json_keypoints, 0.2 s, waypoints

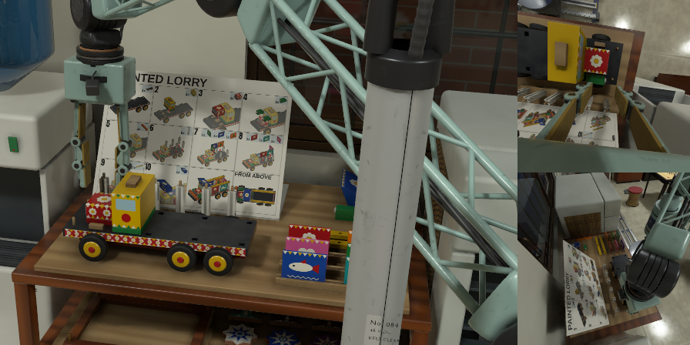R 739 738 129, -5 1 -100, 0 100 1, 59. Camera -606 243 756, 91 12 -40, 15 -99 4
{"arm": {"points": [745.0, 737.1, 248.6, 739.1, 698.3, 128.6, 739.0, 777.2, 129.0]}}

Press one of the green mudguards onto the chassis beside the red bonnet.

{"arm": {"points": [729.5, 748.5, 246.8, 728.2, 708.9, 126.8, 728.1, 787.9, 126.8]}}
